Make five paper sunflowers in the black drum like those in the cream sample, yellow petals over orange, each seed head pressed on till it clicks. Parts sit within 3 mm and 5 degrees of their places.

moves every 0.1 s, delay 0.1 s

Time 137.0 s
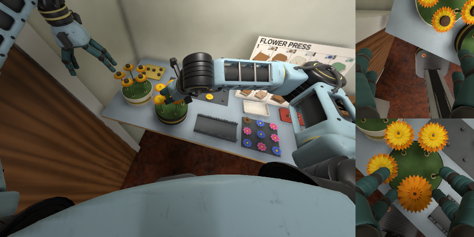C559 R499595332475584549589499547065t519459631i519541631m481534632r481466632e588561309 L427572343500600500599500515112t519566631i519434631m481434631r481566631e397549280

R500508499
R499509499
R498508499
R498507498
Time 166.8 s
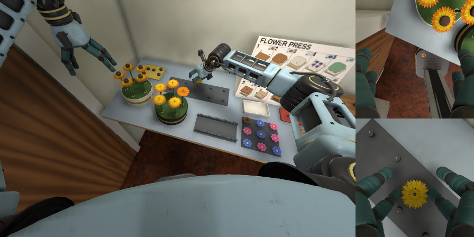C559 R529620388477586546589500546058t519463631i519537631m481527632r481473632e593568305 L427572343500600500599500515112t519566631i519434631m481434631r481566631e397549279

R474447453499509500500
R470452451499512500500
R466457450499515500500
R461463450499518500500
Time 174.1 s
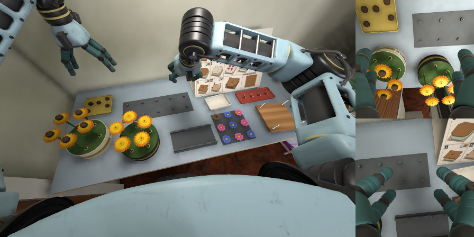C560 R505580342494586551599500512058t519463631i519537631m481537631r481463631e582551305 L424569338500600500599500514112t519566631i519434631m481434631r481566631e393545275

hold
hold
hold
hold
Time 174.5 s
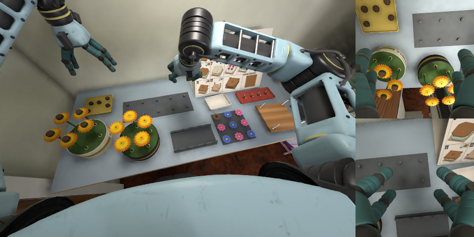C560 R506580346494586550599500512058t519463631i519537631m481537631r481463631e583550309 L425568343500600500599500514112t519566631i519434631m481434631r481566631e395545279

hold
Le499493498
Le498481496
Le496471491
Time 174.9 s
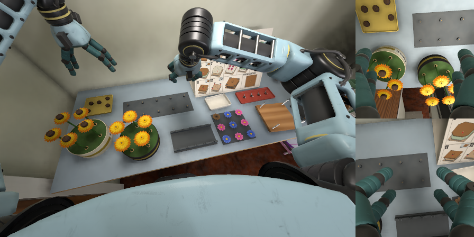C560 R506580346494586551599500512058t519463631i519537631m481537631r481463631e583550309 L425568342500600500599500514112t519566631i519434631m481434631r481566631e395545279

Le497467490
Le499465489
Le502465490
L500499499e505464490
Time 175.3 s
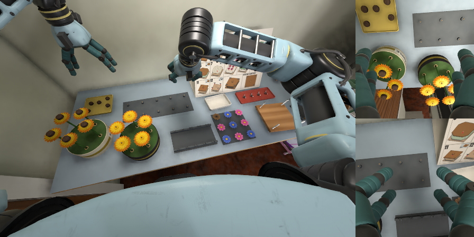C560 R506580346494586551599500512058t519463631i519537631m481537631r481463631e583550309 L425569342500600500599500514112t519566631i519434631m481434631r481566631e393535276

Le508464491
Le510465491
Le510472493
hold
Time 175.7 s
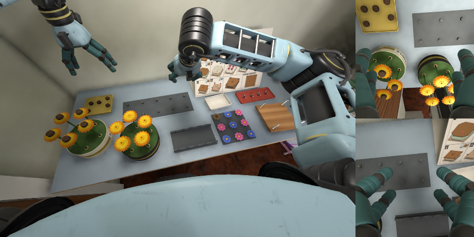C560 R506580346494586551599500512058t519463631i519537631m481537631r481463631e582550309 L425568343500600500599500514112t519566631i519434631m481434631r481566631e395524273

hold
hold
hold
hold
hold
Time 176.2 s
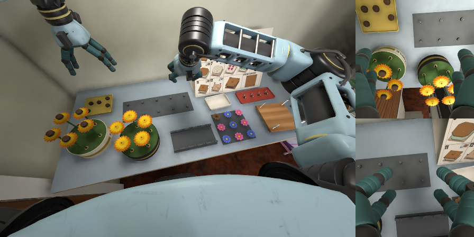C560 R506580346494586551599500512058t519463631i519537631m481537631r481463631e582550309 L425568343500600500599500514112t519566631i519434631m481434631r481566631e396519271

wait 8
R505501495501499500500 L498504500500503500500t500494500i500506500m500506500r500494500
R510503492502498500500 L495510501500506500500t500488500i500512500m500512500r500488500
R522509491503497501500 L490520503500512500500t500488500i500512500m500512500r500488500
R534517494503498501500 L485529505500517500500t500489500i500511500m500511500r500489500
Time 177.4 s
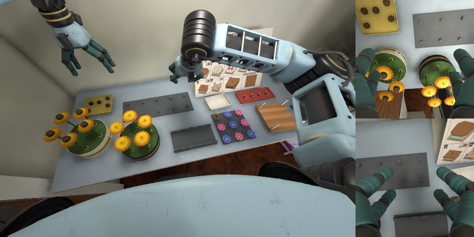C560 R507580345494585552599499513058t519463631i519537631m481537631r481463631e584551309 L424570343500600500599500510100t519558631i519441631m481441631r481559631e396520271

R543526499 L481536507500521500500t500489500i500511500m500511500r500489500
R547530504502501500500 L479540508500523500500t500489496i500511498m500511498r500489498
R540527506 L478542508501524500500t500489490i500511493m500511493r500489493
R530520505501502500500 L477543508501524500500t500485484i500512487m500512487r500488487
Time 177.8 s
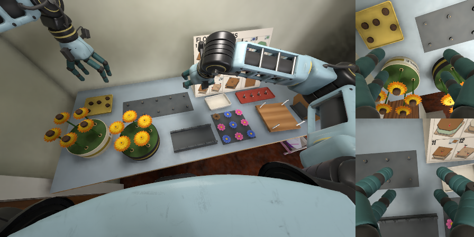C560 R520588345492584554599500514058t519463631i519537631m481537631r481463631e596554302 L418581346500600499599500488074t519544630i519454631m481454631r481546631e394525273

R518512503 L477546507501525500500t500485484i500516483m500516483r500484483e496519505
L477549505501525500500t500488488i500514485m500514485r500486485
L477554504501525500500t500491492i500511489m500511489r500489489
L477557503501525500500t500494496i500509493m500509493r500491493
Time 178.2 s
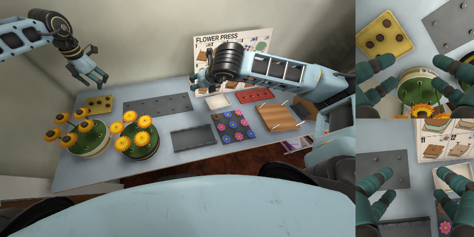C560 R526593346493583555599500513058t519463631i519537631m481537631r481463631e603556296 L411597348500600499592499461040t519527612i519471614m481471614r481529614e392532274

L477559502501525501500t500498499i500504498m500504498r500496498
L478559501501524501500t500493495i500513493m500513493r500487493
L478558500501524500500t500499500i500502499m500502499r500498499
L479555500501523500500
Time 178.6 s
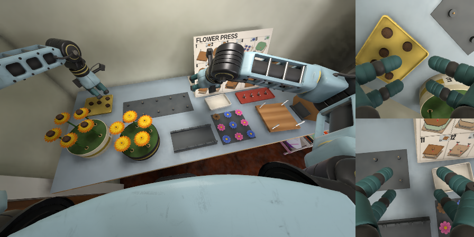C560 R526593346493584555599500512058t519463631i519537631m481537631r481463631e603556296 L403616349500600499578500438025t519521608i519480609m481480609r481520609e391540276

L483545500501519500500t500502502
L488532500501514501500
L493518500
hold
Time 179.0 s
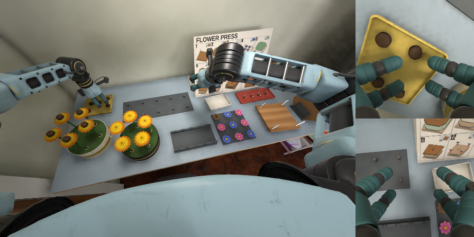C560 R526593346493584555599500512058t519463631i519537631m481537631r481463631e603556296 L398630350500600499564499423027t519522609i519478609m481478609r481522609e392548277

hold
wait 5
L501498498
hold
hold
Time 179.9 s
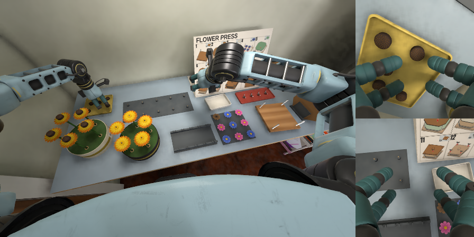C560 R526593346493584555599500512058t519463631i519537631m481537631r481463631e603556296 L398631350500600500563500422028t519522609i519478609m481478609r481522609e392550277

hold
L499504497500503499500
L498509495500505499500
L497514494500506499500
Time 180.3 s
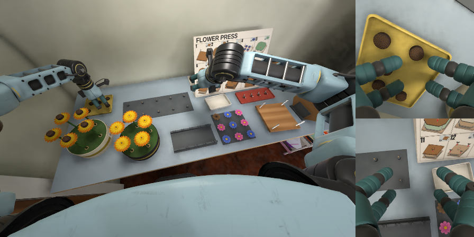C560 R526593346493584555599500512058t519463631i519537631m481537631r481463631e603556296 L397631349500600500562500421028t519522609i519478609m481478609r481522609e392550277

L497516495500506500500
L498516496
L499515497
L500512498
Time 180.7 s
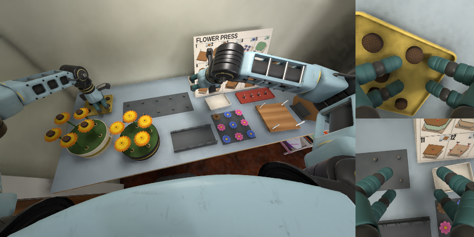C560 R526593346493584555599500512058t519463631i519537631m481537631r481463631e603556296 L397637348500600500557500418028t519522609i519478609m481478609r481522609e392552277

L500510499
hold
L501503499
hold
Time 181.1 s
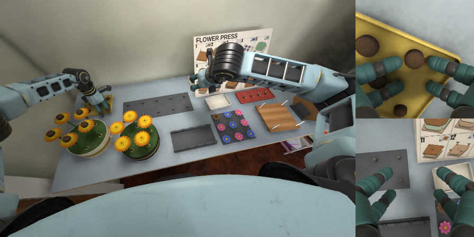C560 R526593346493584555599500512058t519463631i519537631m481537631r481463631e603556296 L396639348500600500557500418027t519522609i519478609m481478609r481522609e392554278

hold
L500503499t500495500i500505500m500505500r500495500
L500504499
L500505499t500495500
Lt500500501i500500501m500500501r500500501
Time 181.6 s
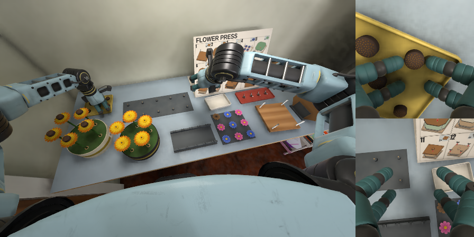C560 R526593347493584555599500512058t519463631i519537631m481537631r481463631e603556296 L396640348500600500557500418021t519518609i519481609m481481609r481519609e392554278

Lt500499499i500502499m500501499r500499499
Lt500498498i500505497m500503498r500497498
hold
Lt500497499i500505498m500503499r500496499
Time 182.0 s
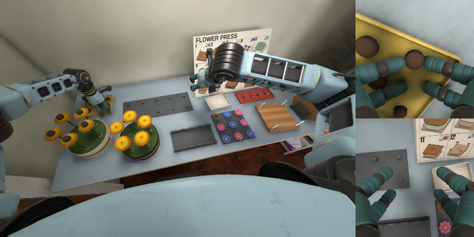C560 R526593347493584555599500512058t519463631i519537631m481537631r481463631e603556297 L396640349500600500557500418019t519517608i519482608m481483607r481517607e392554278

Lr500498500
Lm500502499r500498499
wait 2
L500499499
L500495498
L502488498e499491499
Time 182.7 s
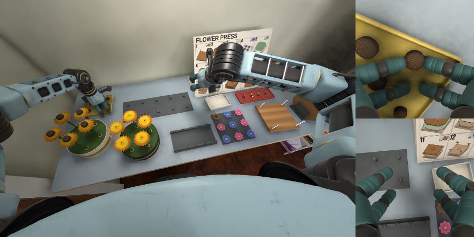C560 R526593347493584555599500512058t519463631i519537631m481537631r481463631e603556296 L396640349501600500557500418018t519517607i519483607m481487606r481513606e392554278

L506478496e496485497
L516469491500498500500e493480493
L526463485500496500500e490475488
L536459480500494500500
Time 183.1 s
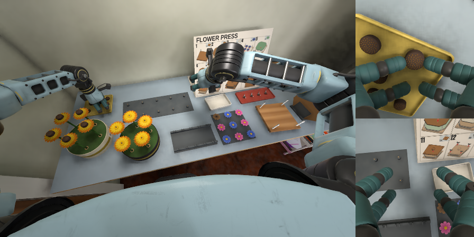C560 R526593346493584555599500512058t519463631i519537631m481537631r481463631e603556296 L398635347500600500557500418018t519517608i519483608m481487606r481513606e391550276

L543456476499493500500
L548455473499492500500
L550454472499492500500
L551454472499492500500
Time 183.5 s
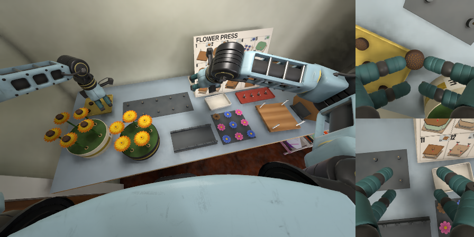C560 R526592346493584555599500512058t519463631i519537631m481537631r481463631e603556296 L410621341500600501563501422018t519517608i519483608m481487606r481513606e387541271

L550455471499492500500
L548459467499492500500
L546464461499491500500
L544472453499490499500e498483490
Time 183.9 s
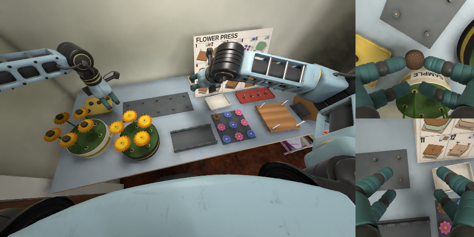C560 R526593346493584554599500512058t519463631i519537631m481537631r481463631e603556296 L426607332499600501569501428018t519517608i519483608m481487606r481513606e386534268

L541478446499488499500e497484488
L539482443498488499500
L536485444498489500500
L529489454498491500500
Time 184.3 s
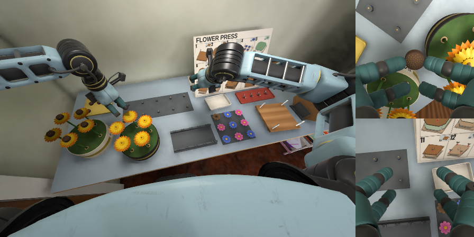C560 R526593346493584554599500512058t519463631i519537631m481537631r481463631e603556296 L439599317499600501577501436018t519517608i519483608m481487606r481513606e385529264

L521492466499493500500
L512495479
hold
hold
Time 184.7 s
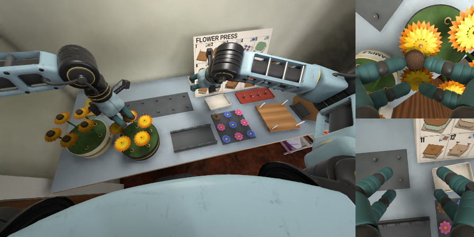C560 R526593347493584555599500512058t519463631i519537631m481537631r481463631e603556296 L447597305499600500582501443018t519517608i519483608m481487606r481513606e385527263

hold
hold
hold
L502500501
L504500503500500499500
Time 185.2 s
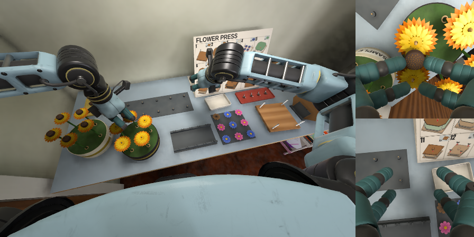C560 R526593347493584555599500512058t519463631i519537631m481537631r481463631e603556296 L448596304499600500583500444018t519517608i519483608m481487606r481513606e385527263

L506500505
L506501506
L505501505
L504502503
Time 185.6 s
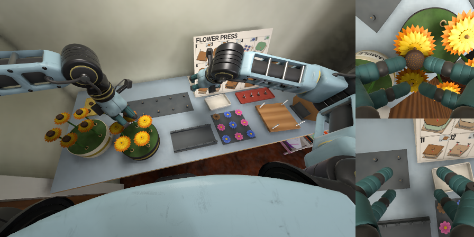C560 R526593347493584555599500512058t519463631i519537631m481537631r481463631e603556296 L449597306500600499583499444018t519517608i519483608m481487606r481513606e386527264

L502503501
L501505499
L500507499
L500507499
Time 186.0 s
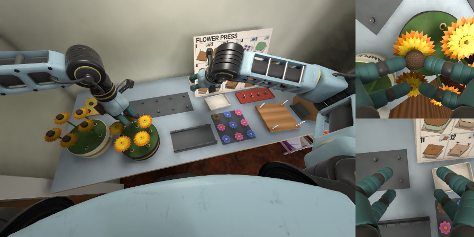C560 R526593346493584555599500512058t519463631i519537631m481537631r481463631e603556296 L450598306500600499583499444018t519517608i519483608m481487606r481513606e387527266

L500506500
L500505501
L500503501
L500502501
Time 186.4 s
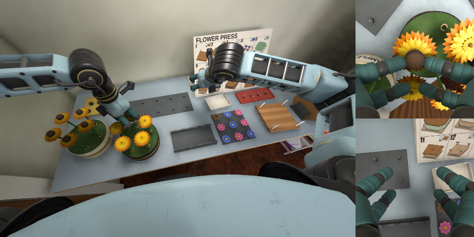C560 R526593346493584555599500512058t519463631i519537631m481537631r481463631e603556296 L450600307500600500583499444018t519517608i519483608m481487606r481513606e387528266

L500500501
hold
hold
hold
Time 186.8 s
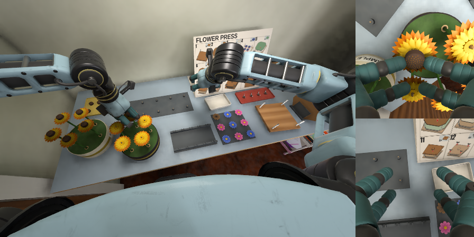C560 R526593347493584555599500512058t519463631i519537631m481537631r481463631e603556296 L450600307500600500583499444018t519517608i519483608m481487606r481513606e387528267

Lt500497499i500504499m500501500
Lt500499500i500501500m500501500
Lt500501500i500499500m500499500r500501500
Lt500502500i500498500m500497500r500502500
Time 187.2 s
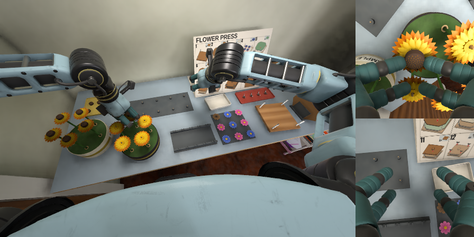C560 R526593347493584555599500512058t519463631i519537631m481537631r481463631e603556296 L450600307500600500583500444020t519518608i519482608m481487606r481513606e387528267

L499500499t500502500
Lr500502500
L500498499
L500495499m500498501r500502501
L500492499m500497502r500503502
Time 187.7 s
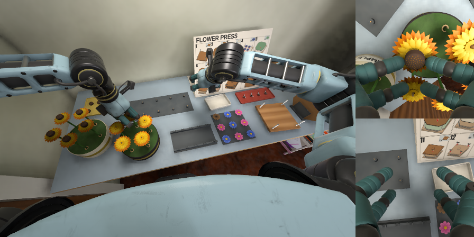C560 R526593346493584555599500512058t519463631i519537631m481537631r481463631e603556296 L450600307500600499583499444022t519519608i519481608m481485606r481515606e387528266

L500489499t500500501i500500501m500496503r500504503
L500487499t500501501i500499501
Lr500503502e502493498
L500494499
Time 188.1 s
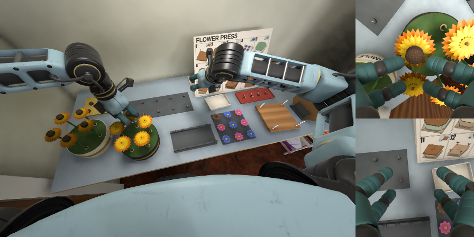C560 R526593346493584555599500512058t519463631i519537631m481537631r481463631e603556296 L450596307500600500583499444023t519520609i519480609m481481608r481518608e387527266

hold
Lm500499500
hold
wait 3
L500500499
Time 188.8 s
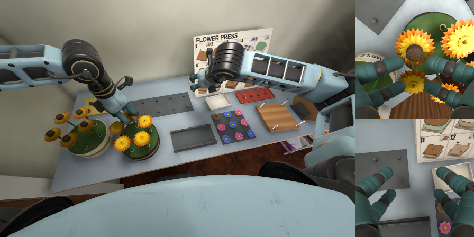C560 R526593346493584555599500512058t519463631i519537631m481537631r481463631e603556296 L450595307500600500583499444024t519520609i519480609m481480609r481520609e387526265

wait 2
Lt500495500i500505500m500505500r500495500
L500500500501499501500
Lt500495500i500505500r500495500
Lt500495500i500505500m500505500r500495500
L500501499500500500500t500495500i500505500m500505500r500495500
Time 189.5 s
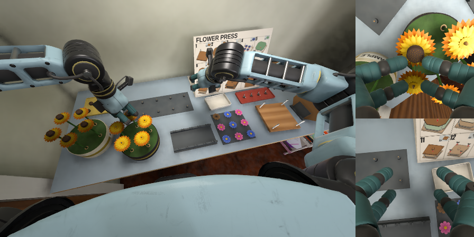C560 R526593347493584555599500512058t519463631i519537631m481537631r481463631e603556296 L450595307500600500583500444014t519515609i519485609m481485609r481515609e388525266

Lt500495500i500505500r500495500
L500501499t500495500i500505500m500505500r500495500
L500501499t500495500i500505500m500505500r500495500
L500503499t500495500i500505500r500495500
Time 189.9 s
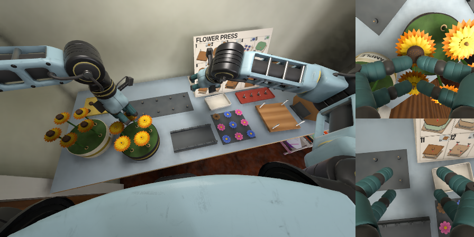C560 R526593346493584555599500512058t519463631i519537631m481537631r481463631e603556296 L450596307500600500583500444003t519509609i519490609m481490609r481510609e388526266

L500506499t500496500i500505500m500505500r500495500
L500508499t500499500i500501500m500501500r500499500
L500510498t500498498i500503498m500503498r500497497
L499511499t500496497i500505497m500506496r500494495
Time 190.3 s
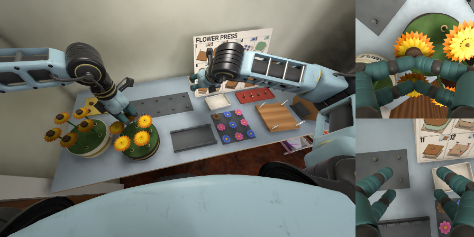C560 R526593347493583555599500512058t519463631i519537631m481537631r481463631e603556296 L450597308500600500583500444000t519506609i519493608m481493609r481506610e387526266

L499511499
hold
L499506498
L499502498
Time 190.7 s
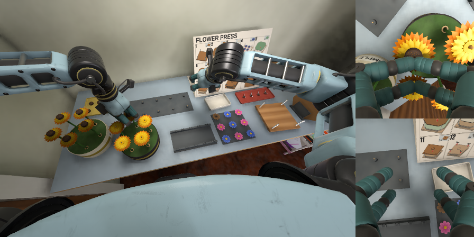C560 R526593347493583555599500512058t519463631i519537631m481537631r481463631e603556297 L450598308500600501583501444000t519505607i519494607m481494608r481506609e387527267

L499498498
L499494499
L500492499
L500492499
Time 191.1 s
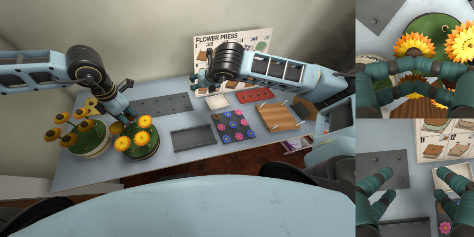C560 R526593347493584554599500512058t519463631i519537631m481537631r481463631e603556296 L450598307500600500583500444000t519505608i519494608m481494608r481506609e387527266

hold
hold
hold
hold
